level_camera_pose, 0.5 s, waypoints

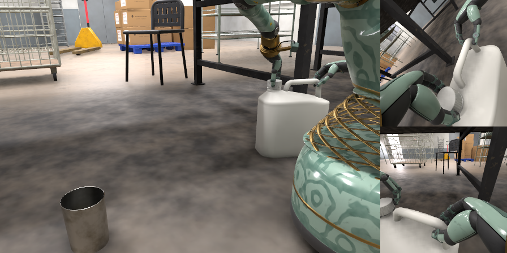R 442 202 1002, -70 71 -10, -14 0 99, 14, tips 13 26 105, 17 52 106, 3 52 106. L 286 191 979, 0 100 0, -41 0 -91, 44, tips 13 -11 105, 18 -69 105, 3 -68 106. Camera 457, -1 33 94, 100 2 0
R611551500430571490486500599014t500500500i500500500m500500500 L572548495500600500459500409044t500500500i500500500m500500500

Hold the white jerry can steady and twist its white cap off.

R611551500430571490486500599000t503528487i499481492m501489495 L571548495500600500460500409025t502468491i499523496m500513497
